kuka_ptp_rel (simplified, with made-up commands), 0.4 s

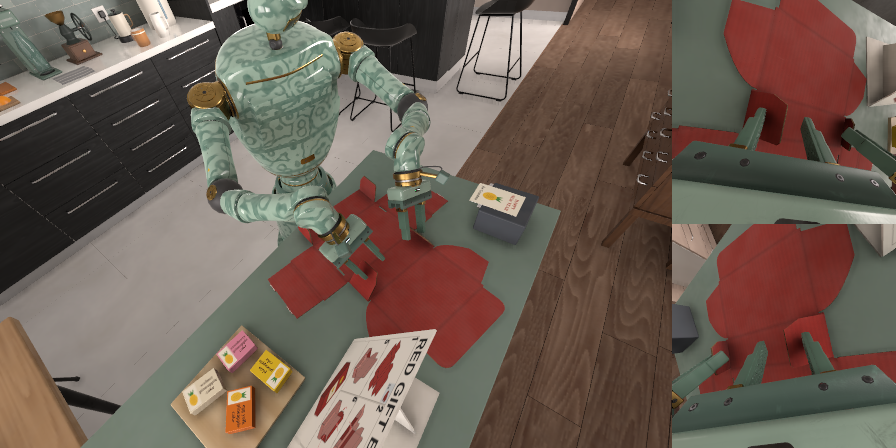R joints 80 20 -50 68 84 -87 -122, 726 -111 62, 44 36 -82, 12 -93 -35, 49. L joints 83 12 -60 72 73 -89 -91, 707 34 61, 51 -23 -83, 12 -93 34, 50. Torso joints 210. Base. Camera 1055 -320 674, -60 26 -76, 52 85 -12

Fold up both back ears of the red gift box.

R: PTP_REL {A1 2.52, A2 5.85, A3 -2.90, A4 7.03, A5 9.34, A6 -16.46, A7 7.51}
R: GRIP(52.9)
L: PTP_REL {A1 2.31, A2 5.07, A3 -1.49, A4 8.78, A5 15.02, A6 -19.01, A7 8.42}
L: GRIP(53.2)
